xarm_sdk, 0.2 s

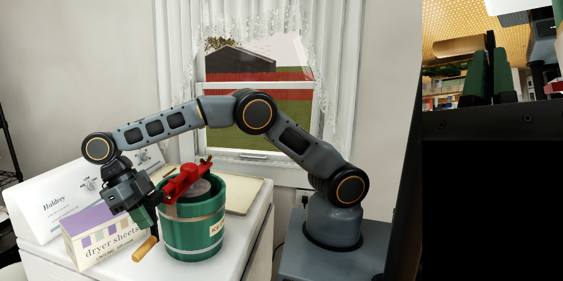R 472 303 183, -50 1 -87, -2 -100 0, 7. Base. Camera 138 698 525, 38 -87 -31, -92 -39 -4
arm.set_servo_cartesian([472.1, 303.4, 183.4, -179.9, 30.1, -0.9])
arm.set_gripper_position(67)
base.move(0.0, 0.0, 0.0)

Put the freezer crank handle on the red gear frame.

arm.set_servo_cartesian([472.1, 297.5, 184.1, -180.0, 30.2, -0.9])
arm.set_gripper_position(0)
